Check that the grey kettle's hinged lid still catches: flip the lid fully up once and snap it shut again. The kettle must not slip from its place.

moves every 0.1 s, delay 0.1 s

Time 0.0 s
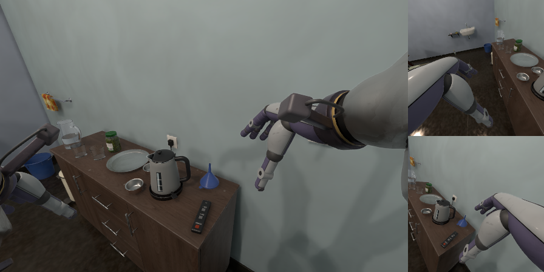C526 R526544322469590530505470595106t516488636i528615637m506616638r482616634 L421565312508591541594506468106t517512636i528385637m505384638r482384634

hold
Rm500498500
Rm500480500r501490502
Rm500458495r504459498
Rm500437476r506432479
Rm500443461r505433459
Rm500466468r503461465
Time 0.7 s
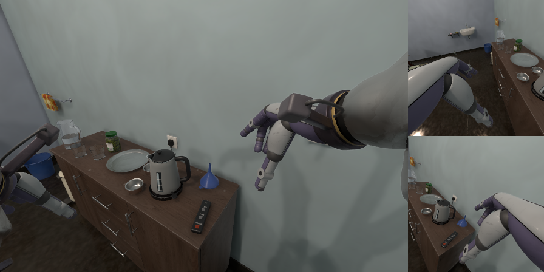C526 R526544322469590530505470595082t516488636i528615637m506558624r487558624 L421565312508591541594506468106t517512636i528385637m505384638r482384634

Rr501484475
Rm500497495r500495488
Rr500497493
Rr500499497 Lt508496501i500496499m500499500
Lt540471501i501489495m500488499r500496499
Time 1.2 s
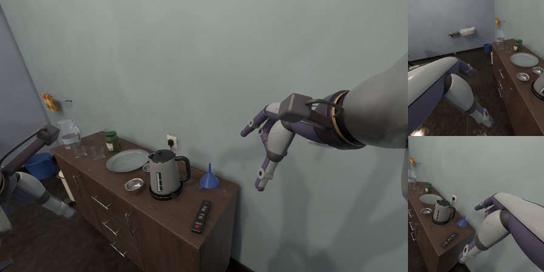C526 R526544322469590530505470595071t517488636i528615637m505536599r489531589 L421565312508591541594506468106t517512636i528385637m506384638r482384634

Lt563438485i503473485m500473494r498484494
Lt553412463i504466476m500458482r497470485
Lt509407449i504470475m500461477r497471483
Lt483436461m500479485r498479485
Lt479467480i500497496m500489489r499488490
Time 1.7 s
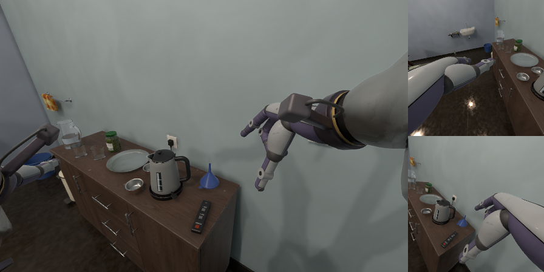C526 R526544322469590530505470595071t517488636i528615637m506536599r489531588 L421565312508591541594506468050t581407595i533345610m506337618r479352618

Lt488489493i500503503m500497497r499493494
Lt494503507i499510510m500527519r501507506
Lt490513515i498518516m500591527r506558526
Lt483520518i497522517m500627485r510611503
Lt475519512i498517511m500603448r509610465
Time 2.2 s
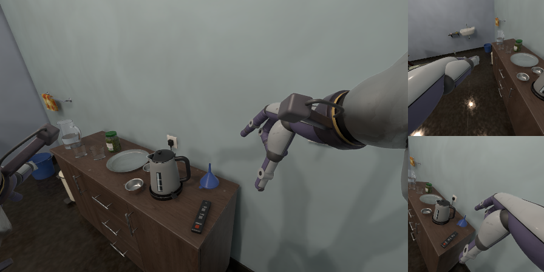C526 R526544322469590530505470595071t517488636i528615637m506536599r489531588 L421565312508591541594506468004t558397596i531358622m505395643r482382634

Lt482512505i499511506m500547452r505568445
Lt490506502i499508504
Lt498503501m500503490r500505486
Ri500499500 Lt500502501m500502492r500502492
R495503506501498498500t500506501i499494501 L500502505498501499500t500502500i500501501r500501494
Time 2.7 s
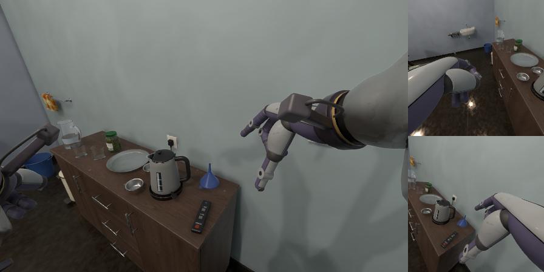C526 R526544322469590530505470595071t517488636i528615637m506536599r489531588 L421565312508591541594506468000t536413604i530375632m505472587r489475582

R488509516503495496500t500511501i499489501 L500505513495502497500
R479515527504491493500t500512501i499487501 L500509522493504494500
R474518534505488491500t500512500i499489500 L501512529492506491500
R470520539506487490500t500511500i499490500 L499514533492508490500
R470521540507487491500t500511500i499490500 L499514535493509490500
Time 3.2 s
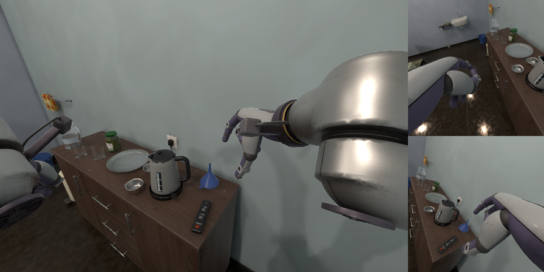C526 R516550335476592532487465593047t517503637i527599639m506536599r489531588 L422570322520593529592492461000t536414604i529376633m506472584r489476577

R469520540508487491500t500512500i499490500 L499514536495510490500
R469520541508486490500t500511500i499490500 L499514537497511490500
R468519539507486490500t500510500i499489500 L498514536500511490500
R469519540507486490500t500503499i500494499m500500499r500500499 L498514537502511491500
R468520540508486490500t501517497i499482496m500498496r500499496 L498515538503512492500
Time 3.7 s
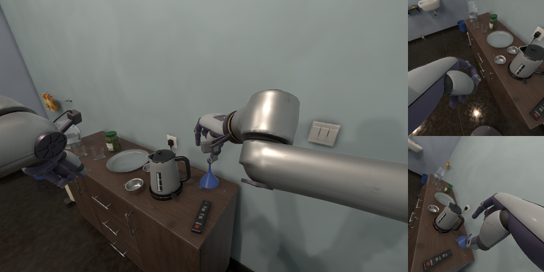C526 R500560356485591538458459581023t517520637i525582639m506536599r489531588 L422577341542589517579473444000t536414604i529376633m506472584r489476577

R469520540508487490500t500501500i500499500m500500499r500501500 L498515537505512492500
R469520540507487490500t500505500i499493499r500500499 L498515537507512493500
R469520540507486490500t499494501i500507501m500501502r500500502 L499514537508511494500
R470519539507486491500 L500515536509511494500
R469520539507487491500 L500516536510511495500
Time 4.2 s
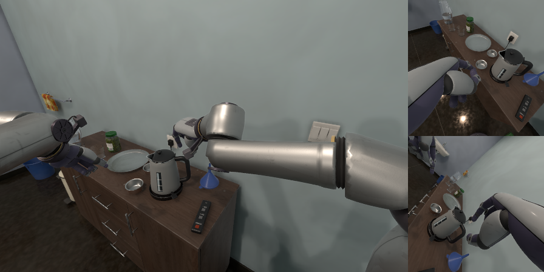C526 R484571378493588547432461562015t517524636i525576637m505536598r489531587 L423585361557581514560471425000t536414604i529376633m506472584r489476577

R470521538507487490500 L501516536511510497500
R470522539507487490500 L502517537511509497500
R473520536507488491500 L503518537512509498500
R476519533506489492500 L504520538513508499500
R478517530506489492500 L506521537514507499500
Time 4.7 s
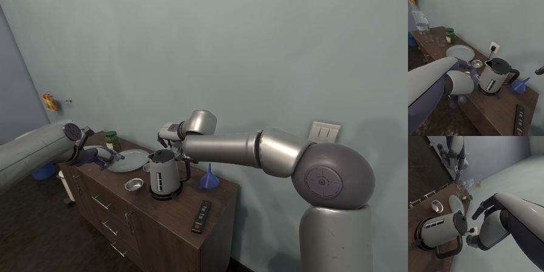C526 R469582399496583556414469540019t516522637i525580638m505536598r489530588 L424594381564574519543485411000t536414604i529376633m506472584r489476577

R480516527505491493500 L507522536513506500500
R480516526505491493500 L508522536513506501500
R479519527505491493500 L510524536513505501500
R478520528505490492500 L510524533512503502500
R478521528505490492500 L511523530511502502500
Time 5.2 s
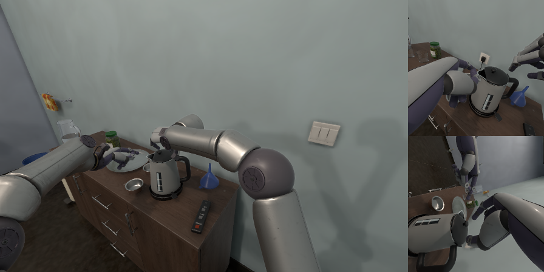C526 R458592414497578562405479522019t516522637i525580638m506536598r489530588 L429605401566569528532508406000t536414604i529376633m506472584r489476577

R480520525505491493500 L510520525509502502500
R485515519504493495500 L508514518507501502500
R492508511503495497500 L505508510504500501500
R496504504
hold
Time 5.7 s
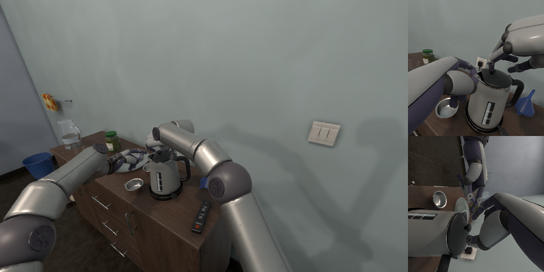C526 R450599424496574567401488508019t516522637i525580638m506536598r489530588 L433613412565568535530521407000t536414604i529376633m505472584r489476577

hold
R500500501 L500500500
R498501506 L502502501
R496504511 L504504501501500500500
R495508512500501501500 L504506501
R495511512t500503500i500499500 L504508501
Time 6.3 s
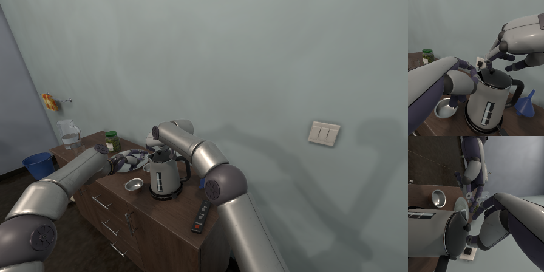C526 R449600426496574567401488508019t516522637i525580638m505536598r489530588 L433614412565567536530521407000t536414604i529376633m506472584r489476577

R496512509i500498500 L503509501
R497513506t501510499i499491499m500499496r500499496 L501509500
R499510503t500504500i500497500m500500501r500501500 L500509500
R500508501t500499500m500500501r500501501 L500509500
R500504500t501507499i500494499m500499500r500500499 L500506500
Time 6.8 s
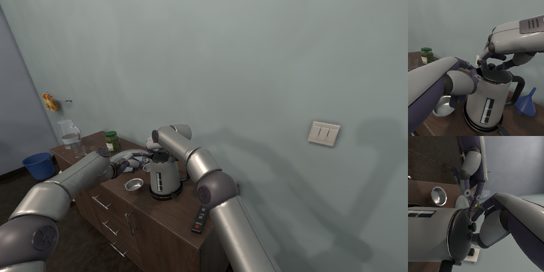C526 R447606431496574567401487509009t516529636i524574637m505536597r489530586 L435618412565567536530522407000t536414604i529375633m506472584r489476577

Rt503516496i499483495m500498495r500499495
R500502500499500500500t503523493i498477492m500498495 Li500503501
Rt504520494i499481493m500498495r500499495
Ri499484494m500498495r500499495
Rt506519494i499483493m500498495r500499495 Li500504501
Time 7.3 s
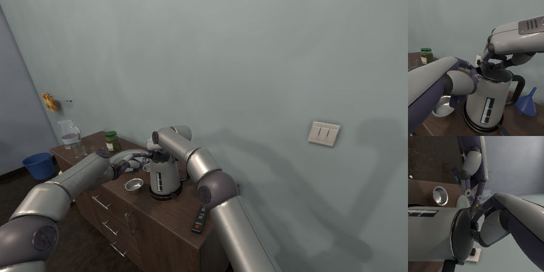C526 R447607431497574567401487509000t513537634i524564635m505535594r489530582 L435619412565567537530523407000t536414604i530374632m506472584r489476577

R500499501500500503500t506520493m500498495r500499495 Li500504502
R501497501500500505500i499482493m500498495r500499495 L500504499
R503494501500500508500t506521493m500498495r500499495 L500504499
R504492501500500511500m500498495r500500495 Li499505502
R504490501500500511500t506522493i498480491m500499495 Li499506502
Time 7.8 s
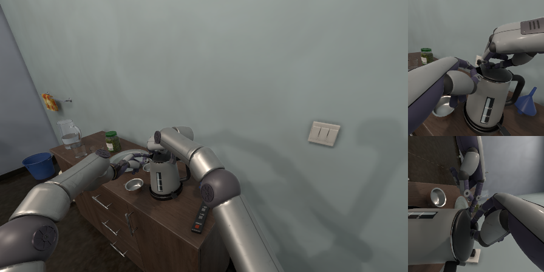C526 R447607431492574566402482509000t513538635i524564636m506534590r489528574 L435619412565567537530523407000t536414604i530374632m505472584r489476577

R504488501500500511500
R502496500t506523492m500499495 Li499506503
Ri499480491m500499495 Li499506503
R500500500 Li499507503
Rm500499495
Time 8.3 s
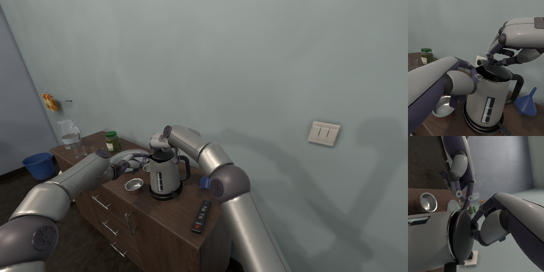C526 R448604431482573566406469509000t513538635i524563636m505534585r489528571 L434619412564567537530523407000t536414604i530375632m506472584r489476577

R500499500500500501500t506521493i499482492m500499495
R502497500499500506500t505518494i499485494
R505494500499500512500t505516495i499487495
R508492500499500516500t505512497i499491497
R509491500499500518500t505506499i500496499m500499499r500499499 Li499507503
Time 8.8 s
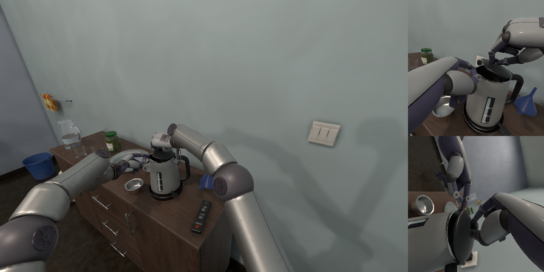C526 R449603431476571566409460509000t513538635i524563636m505532579r489528571 L434619412564567537530523407000t536414604i529375633m505472584r489476577

R510491500499500519500t504505499i500497499
R510492501499499520500t504506499i500496499
R510493501499499520500t504508498i500494498
R511493501498500521500t504506499i500496499 Li499506502
R512493501498500521500t504508498i500494498
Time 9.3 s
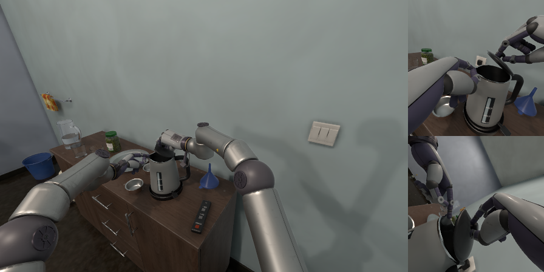C526 R454598431453560565427432510000t513537636i524565637m505532579r489527570 L434619413564567538530523407000t536414604i529376633m506472584r489476577

R513494501499500521500t504506499i500496499
R513495501500500520500t504508498i500495498
R513496501500500520500t504506499i500496499
R513498501499500520500t503505499i500499499m500500501r500501501
R512499501499500520500i500498499m500500502
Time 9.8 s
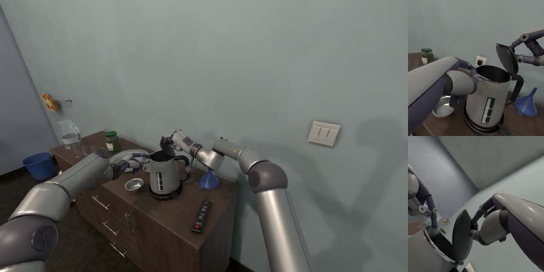C526 R460595431435540565457410512000t514536636i524564637m506532579r489527570 L434619412564567538530523407000t536414604i529376633m506472584r489476577

R513500501499499521500t504507498i500497499
R513500501499500520500t504509498i500495499m500501500
R512501502499500518500t504510497i500494498m500500499
R509501501500500514500t504511497i500493497
R506501501500500510500t504513496i499492497r500500499
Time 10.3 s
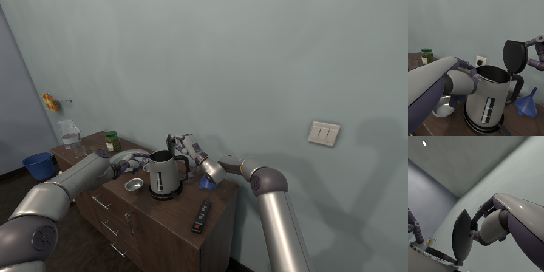C526 R467594432425516564490401513000t514535636i523563637m506532580r489528571 L434619412564567538530523408000t536414604i529376633m506472584r489476577

R504500500500500507500m500500499
Rt504514496
R502499500500500502500
hold
hold
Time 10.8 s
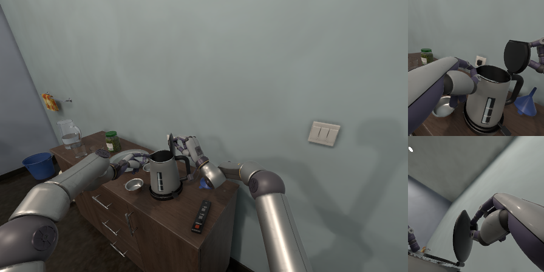C526 R468594432424508564501401514000t513536636i523563637m506532579r489528571 L435619412564567537530523407000t536414604i529376633m505472584r489476577

R498498500501500495500
R494497500501500489500
R490496499501500485500
R487496499501499482500
R486497499501499481500
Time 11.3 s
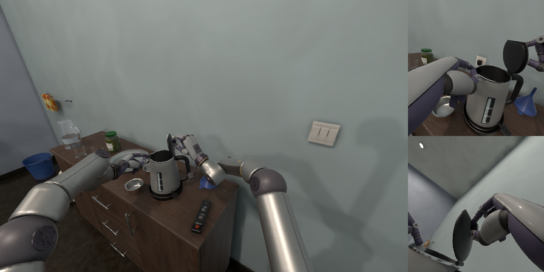C526 R466594432425517564488402513000t513536636i523562637m505532579r489528571 L434619412564567538530523407000t536414604i529376633m506472584r489476577

R485498498501500480500
R486499498500500480500 Li500505502
R486500498500500480500
R486502499501500481500
R486503499501499480500
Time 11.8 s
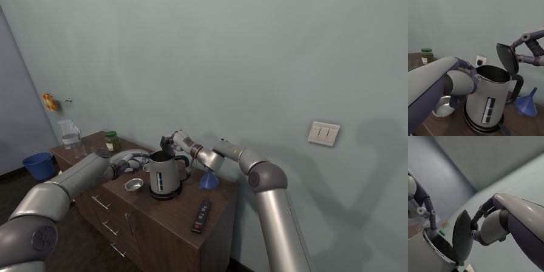C526 R459595431436542564454412511000t513536636i523562637m505532579r489528571 L434619412564567538530523408000t536414604i529376633m506472584r489476577

R487504499500499480500
R487505499500500480500
R488506499501501480500
R488508499501500480500
R489509499500500480500
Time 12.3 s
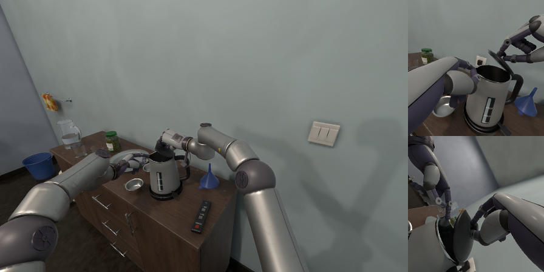C526 R453598431455561565425434510000t513536636i523562637m505532579r489528571 L434619412564567538530523408000t536414604i529376633m505472584r489476577

R489510499500501480500
R490511499501501481500
R491511499501500481500
R492512500500500482500
R493512500500500483500
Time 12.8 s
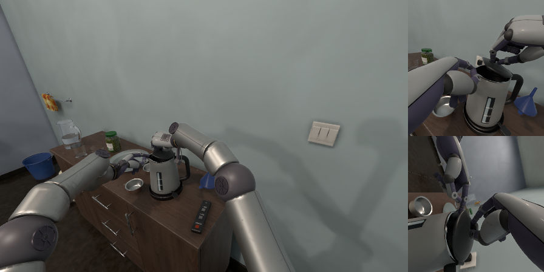C526 R449602431478572566407464509000t514537636i523563637m505532579r489528571 L434619412564567538530523407000t536414604i529376633m506472584r489476577

R495511500501501485500
R497511500501501488500
R499512500500500493500
R500514500
R500516500
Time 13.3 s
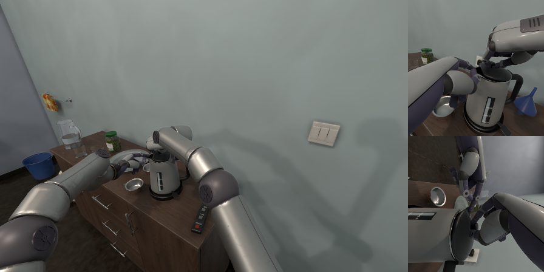C526 R447606431495574568401485509000t514537636i523563637m505532579r489528571 L434619413564567538530523407000t536414604i529376633m506472584r489476577

R500518500498500498500
hold
hold
hold
R501520501 Li499506503
